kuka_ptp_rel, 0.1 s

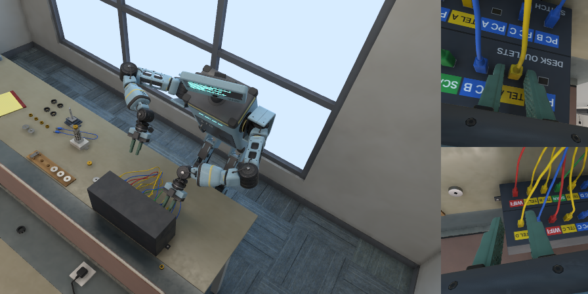R joints 145 63 -122 133 55 -57 70, 510 -248 194, 63 13 -77, -20 98 0, 28. L joints 119 26 -102 96 44 -68 83, 657 100 145, 70 0 -72, 0 100 0, 25. Torso joints 380. Base. Camera 1347 674 1568, -62 -30 -72, -55 83 12

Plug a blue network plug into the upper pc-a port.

R: PTP_REL {A1 0.03, A2 0.06, A3 0.00, A4 0.07, A5 -0.02, A6 -0.03, A7 0.01}
L: PTP_REL {A1 0.02, A2 0.02, A3 0.01, A4 0.09, A5 -0.02, A6 -0.06, A7 0.05}
L: GRIP(29.5)
SET_base({forward -0.3, left 0.0, turn_left 0.01})
